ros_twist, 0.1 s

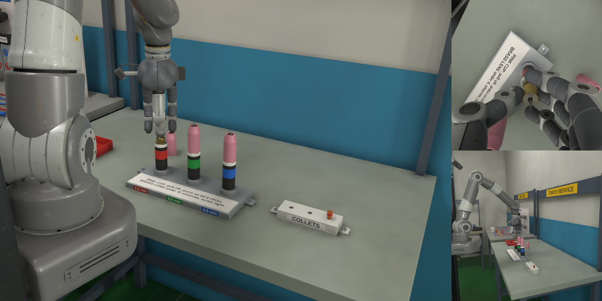R 464 206 151, 0 0 -100, 69 73 0, 15, tips 0 -15 175, 30 5 175, 0 24 180, -30 8 175. Camera -243 -601 570, 70 58 -41, 65 -76 3

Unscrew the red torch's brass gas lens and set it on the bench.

twist: {linear: {x: 0.007, y: -0.008, z: 0.001}, angular: {x: 0.01, y: -0.05, z: 1.92}}
gripper: {position: 0.000}
thumb: {thumb_x: 0.000, thumb_y: -0.013, thumb_z: 0.012}
index: {index_x: 0.000, index_y: 0.000, index_z: 0.000}
middle: {middle_x: 0.000, middle_y: 0.029, middle_z: 0.012}
ring: {ring_x: 0.000, ring_y: 0.000, ring_z: 0.000}
